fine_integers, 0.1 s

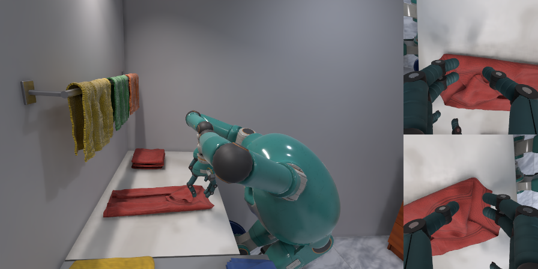R 352 -82 856, 2 4 -100, -97 25 -1, 34, tips 0 -26 145, 12 25 146, -12 25 146. L 370 88 872, 5 -6 -100, 97 23 4, 34, tips 0 26 146, 12 -25 147, -12 -25 147. Base. Camera 474 868 1356, -11 -95 -29, -99 10 6
35185,-8238,85612,-19020,24445,298,3392,0,-2593,14529,1152,2484,14645,-1151,2534,14617,36978,8776,87240,19053,23954,-288,3382,0,2598,14575,1151,-2477,14657,-1152,-2510,14693,0,0,0

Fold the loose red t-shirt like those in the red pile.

34926,-8328,84913,-20308,23245,278,3404,0,-2602,14525,1152,2496,14639,-1152,2546,14610,35755,7793,86140,19573,23536,-315,3397,0,2609,14572,1151,-2489,14651,-1152,-2522,14687,-2,-5,0
